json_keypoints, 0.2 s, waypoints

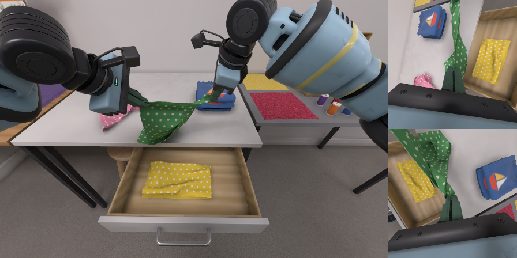R 621 -60 981, 32 19 -93, 94 -16 29, 2. L 567 135 992, 56 -34 -76, -81 -3 -59, 2. Base. Head 0 42. Camera 232 0 1201, 74 0 -67, 0 -100 0
{"right": {"points": [583.0, -83.6, 1092.1, 610.8, -58.5, 977.5, 631.8, -62.2, 984.0]}, "left": {"points": [500.0, 175.8, 1082.7, 558.6, 135.0, 985.6, 576.3, 135.6, 998.5]}, "base": [0.0, 0.0, 0.000], "head": [0.000, 0.733]}

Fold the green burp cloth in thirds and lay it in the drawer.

{"right": {"points": [571.6, -83.5, 1122.9, 603.0, -58.8, 1009.3, 623.1, -61.7, 1016.2]}, "left": {"points": [503.6, 186.9, 1116.7, 559.6, 142.3, 1019.8, 576.1, 142.8, 1031.2]}, "base": [0.2, -0.1, 0.000]}
